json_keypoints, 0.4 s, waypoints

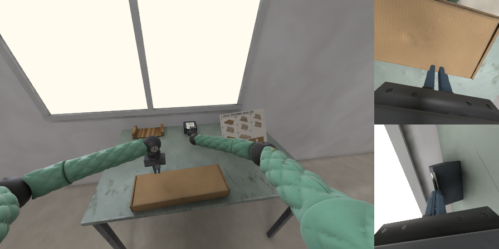R 1137 -187 944, 98 -3 -21, -20 1 -98, 0. L 684 90 984, 0 0 -100, -3 100 0, 10. Base. Camera 156 -11 1648, 82 -12 -55, -14 -99 0
{"right": {"points": [1019.9, -183.6, 969.1, 1139.3, -187.0, 954.3, 1135.2, -186.9, 934.7]}, "left": {"points": [684.5, 90.1, 1104.1, 683.8, 104.9, 984.1, 684.6, 75.2, 984.1]}, "base": [0.0, 0.0, 0.000]}

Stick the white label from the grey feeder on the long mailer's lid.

{"right": {"points": [993.1, -183.3, 1013.8, 1112.6, -187.0, 999.0, 1108.4, -186.8, 979.1]}, "left": {"points": [685.5, 91.4, 1104.7, 685.0, 106.3, 984.7, 685.8, 76.4, 984.7]}, "base": [0.1, 0.0, 0.000]}
